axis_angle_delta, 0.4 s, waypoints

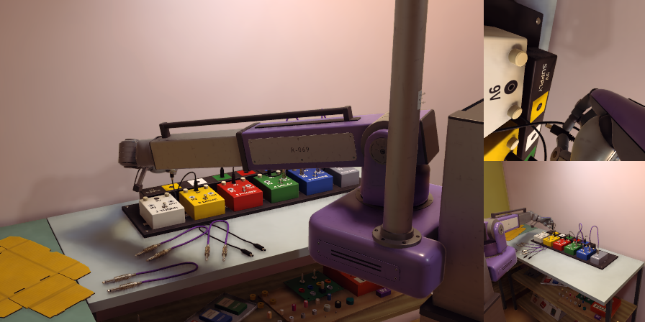R 801 -64 122, -30 -85 -43, 95 -26 -15, 0, tips 19 37 104, 19 57 104, 7 32 69, -8 28 64, -17 31 57. Base. Camera -528 1167 797, 61 -71 -34, -76 -65 -2

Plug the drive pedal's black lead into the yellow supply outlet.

position: 2.2 -1.5 -1.5; rotation: -0.47 -0.58 -0.67 11.4; thumb: 0.1 0.9 -0.7; index: 0.1 -0.7 -0.4; middle: 0.0 0.0 0.0; ring: 0.0 0.0 -0.1; little: 0.0 0.0 0.0
base: 0.0 0.0 0.0
